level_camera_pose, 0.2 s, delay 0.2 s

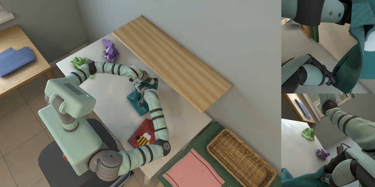R -15 1096 691, -8 91 41, -61 -37 70, 0, tips 10 33 104, 18 39 104, 3 39 106. L 97 1100 772, 40 64 66, -73 -21 65, 0, tips 11 -46 102, 17 -35 102, 2 -44 107. Base. Camera 1276, 0 86 51, 100 0 0
R496774423492591541439463570000t500500500i500500500m500500500 L524775443540564566427479565000t500500500i500500500m500500500 B500500500

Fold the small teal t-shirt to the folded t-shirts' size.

R500780417486590540441460570000t507534479i497479487m502486492 L529781438529570565427472562000t506472480i498516489m503516491
